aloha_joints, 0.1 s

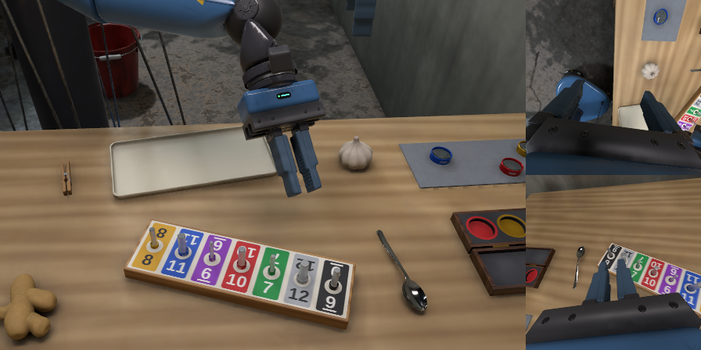R joints -12 11 81 -45 -59 -118, 637 -234 124, 65 -48 -59, -60 -80 0, 16. L joints -15 23 93 0 -111 -136, 558 90 197, 8 -2 -100, 48 -87 6, 94. Torso joints 769. Camera 805 -637 546, -35 63 -69, 85 52 4
[-0.256, 0.396, 1.631, 0.002, -1.944, -2.380, 1.00, -0.213, 0.186, 1.414, -0.788, -1.033, -2.066, 0.17, 0.769]

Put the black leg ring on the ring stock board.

[-0.256, 0.397, 1.629, 0.001, -1.943, -2.380, 1.00, -0.266, 0.110, 1.550, -0.793, -1.116, -2.070, 0.17, 0.769]
